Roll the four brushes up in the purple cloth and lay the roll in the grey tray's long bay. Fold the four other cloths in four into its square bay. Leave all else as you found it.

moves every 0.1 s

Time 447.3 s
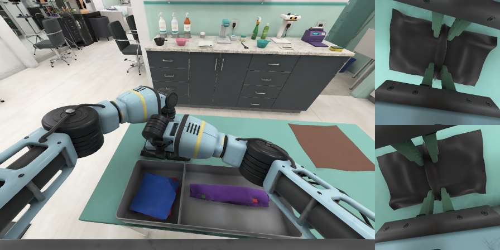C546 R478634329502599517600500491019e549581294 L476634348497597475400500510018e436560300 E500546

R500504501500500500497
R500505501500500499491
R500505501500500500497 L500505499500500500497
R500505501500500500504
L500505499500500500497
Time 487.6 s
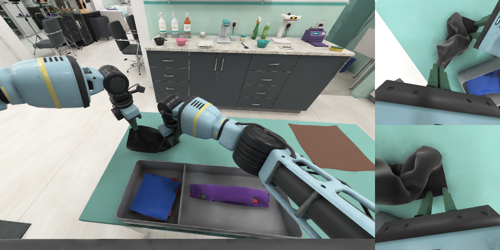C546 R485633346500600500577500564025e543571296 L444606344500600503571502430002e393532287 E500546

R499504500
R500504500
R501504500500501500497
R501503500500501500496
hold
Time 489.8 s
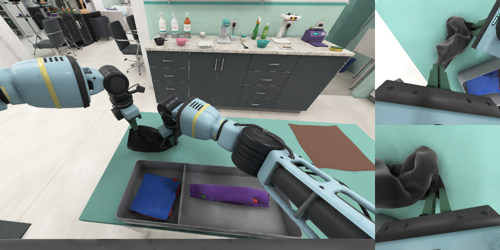C546 R485634346500600500577499564011e542572296 L444606344500600503571502430002e393532287 E500546

hold
hold
R501503500500500500497
hold
R501504500499500500497
hold
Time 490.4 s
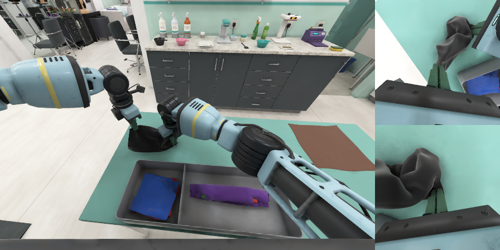C546 R485634346500600500577500564002e542572296 L444606344500600503571502430002e393532287 E500546

hold
hold
hold
hold
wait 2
R503497500501501500500 L501498501500501500500
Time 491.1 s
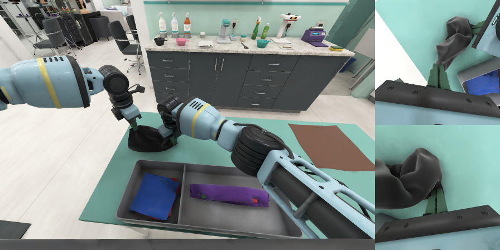C546 R485634346500600500577500564002e542572296 L444606344500600503571502430002e393532287 E500546

R505489501501502500500 L502496502500503500500
R508478503501502500500 L504492504501505500500
R509472503502503500500 L504490504501506500500
R510470503502503500500 L504489504501507500500
R510470503501503500500 L505488505501506500500
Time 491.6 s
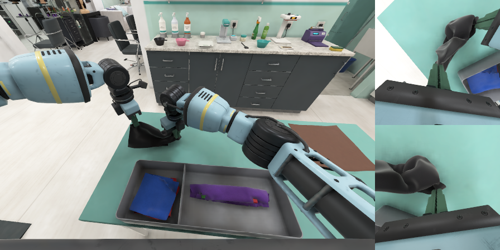C546 R489621347500600504580498560002e549568299 L446601346501600505564503423002e395530287 E500546

R510470504502503500500 L505487507501505500500
R511471505502504500500 L504486508501505500500e507491502
R511471506502504501500 L504485508502505501500e506491501
R511471506502504502500 L505483509502505501500e507493502
R511472506502504501500 L505483509502505500500e507495503
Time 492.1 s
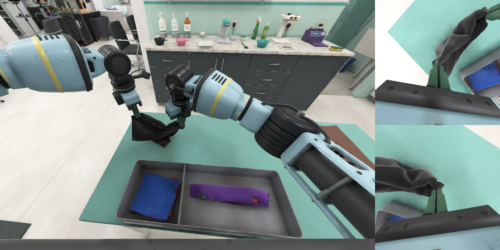C546 R495605350499600508584497554002e556561301 L449593350500600507556506418002e398527288 E500546

R510471506502504501500 L506483510502504500500e507494502
R510471506502504502500 L505483510502504500500e507494502
R510471506502504502500 L505482510502504500500e508493503
R510471506502504501500 L505482510502505500500
R509470505502504501500 L505481511502505501500
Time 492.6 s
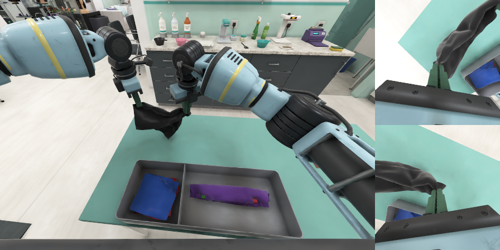C546 R500589354497599512588497547002e561553302 L451583356501599511549509413002e402524290 E500546

R508470505502504501500 L505482511502504501500
R508470505502504501500 L505482511503504500500
R507473504502503500500 L504483510503504500500
R505477504502503500500 L504485509502504500500
R504482503 L503489506501503501500
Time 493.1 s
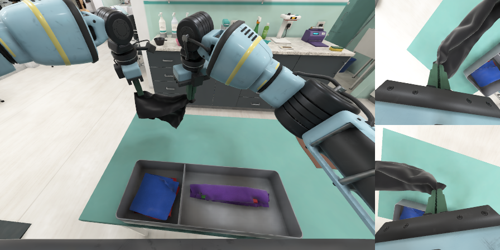C546 R504575356497599516591496542002e563545303 L454574361501599514543512410002e407521291 E500546

R503488502501501501500 L502493504501502501500
R502494501 L501496503501501500500
hold
hold
R499500500
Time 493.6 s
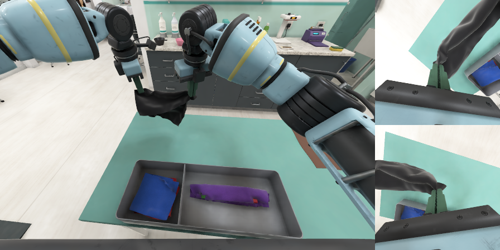C546 R505573356496599517591497541002e563544303 L454572362501599515542513410002e408520291 E500546

hold
hold
hold
hold
hold
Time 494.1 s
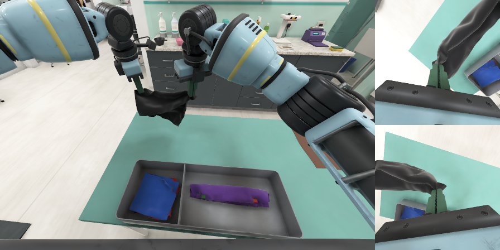C546 R504573356496599517591497541002e563544303 L454572362501599515542513410002e408520291 E500546

hold
hold
hold
hold
hold
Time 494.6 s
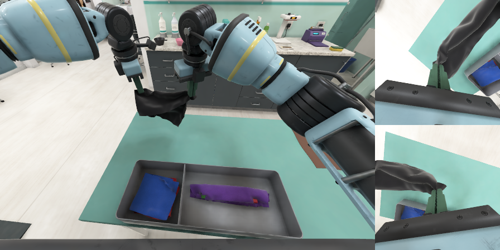C546 R504573356496599517591497541002e563544303 L454572362501599515542513410002e408520291 E500546

hold
hold
hold
hold
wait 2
R500505500 L500506500
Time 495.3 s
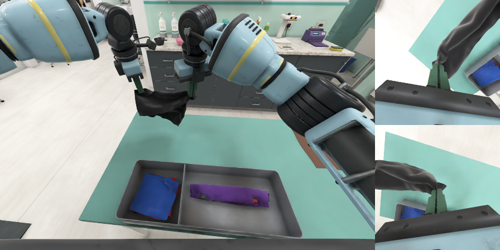C546 R504573356496599517591497541002e563544303 L454572362501599515542513410002e408520291 E500546

R500511500 L499512500e499501500
R500518500499501500500 L498519500
R499522500 L498522500
R499524499 L498526499
R499523498 L498525497
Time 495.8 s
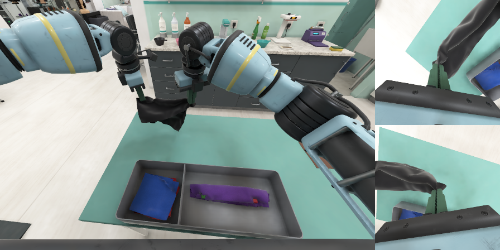C546 R504582356496599516591497541002e564549303 L453582362501599515542513410002e406524292 E500546

R499522492499500500500 L498523491499500500500
R498521486498500500500 L498520486
R498520483498500500500 L498519483498500500500
R498519482498500501500 L498519482497500500500e490504496
R498518482497500501500 L498518482497500500500e492503497
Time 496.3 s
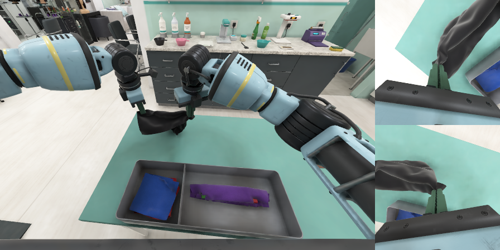C546 R503593349496599513591498541002e568557302 L452594355501599512542511410002e401528290 E500546

R499518482496500500500 L498517482497500500500e491503496
R498517481497500500500 L498517481497500500500
R498518480497500500500 L498518480497500500500
R498516481498500501500 L498517481498500501500
R498517481497500500500e504517495 L498517481498500501500
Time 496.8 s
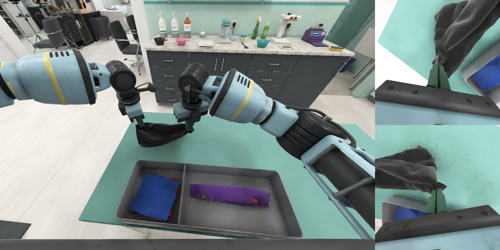C546 R503603339496600508591501541002e572564300 L451603345501600508542507409002e397530288 E500546

R498516483 L498516483498500500500
R498514486498500500500 L498513485498500500500
R499510489 L498510489
R499507492 L499507492499500500500
R500504496
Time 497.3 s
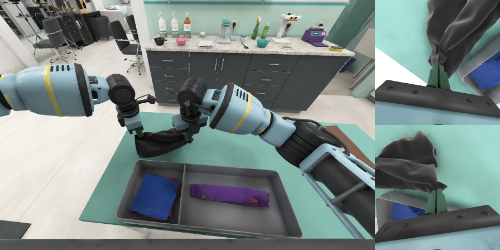C546 R502609332496600506591502541002e573570299 L451610337501600505542505409002e393533287 E500546

hold
L500500500
hold
hold
hold
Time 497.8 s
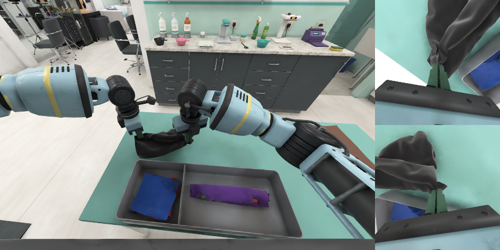C546 R502610332496600505591502541002e573570299 L451610337501600505542504409002e393533287 E500546

hold
hold
hold
hold
R500497498 L500497498
R499494495 L500494495
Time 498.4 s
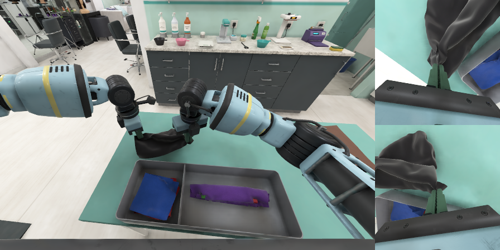C546 R502609331496600505591502541002e573570299 L451609336501600505542504409002e393533287 E500546

R499490492 L499491492
R499489490499500500500e504490502 L499489490499500500500
R500488490e506485503 L499487490
R500488490499500501500e505487503 L499488490499501500500
R499489491e503490502 L499489490
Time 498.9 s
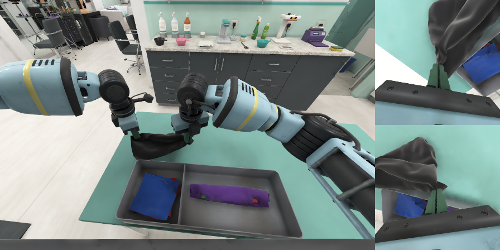C546 R501603326495600504591503541002e575565300 L450603331501600504541503409002e390530284 E500546

R499490492e502490502 L499490492
R499492494e502490502 L499493494
R500495496499499500500e502491502 L499496496499500500500
R500498498e501494501 L500497498
hold
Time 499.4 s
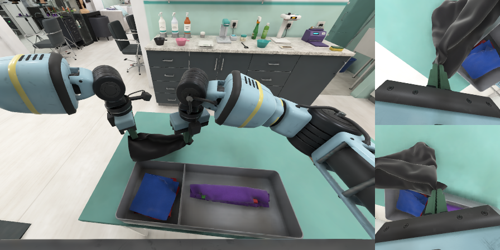C546 R501600323495600504591503542002e576560301 L450600329501600503541503409002e389528282 E500546

R500500500
hold
hold
hold
hold
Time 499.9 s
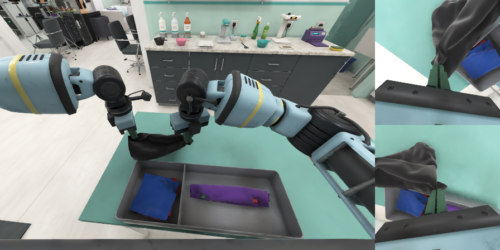C546 R501600323495600504591503542002e576560301 L450600329501600503541503409002e389528283 E500546

hold
hold
hold
hold
hold
